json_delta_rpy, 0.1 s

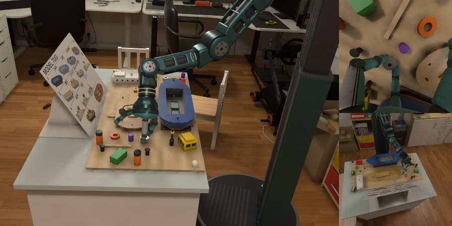R 441 350 30, 7 1 -100, 36 -93 2, 90, tips 0 -32 152, 99 57 134, -12 7 154. Base. Camera 105 1292 716, 21 -84 -51, -96 -28 6

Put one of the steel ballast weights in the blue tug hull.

{"arm": {"position": {"x": 0.0, "y": 0.0, "z": 9.0}, "grip": 0.51}}
